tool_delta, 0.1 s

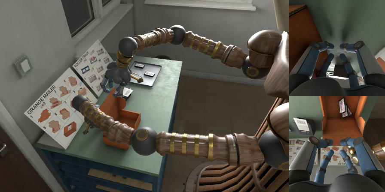R -176 658 782, -35 93 11, -84 -26 -48, 38, tips 0 -29 178, 28 0 178, 0 28 178, -28 0 178. L -262 932 786, 24 92 31, -87 35 -36, 34, tips 0 27 179, 27 0 179, 0 -27 179, -28 0 179. Base. Camera 1783, -1 67 74, 100 2 0

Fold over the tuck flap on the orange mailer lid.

R490511503498497500502t500499500i502500501m500502501r498500501 L500500500500500500499i500500500m500500500r500500500 B500500500
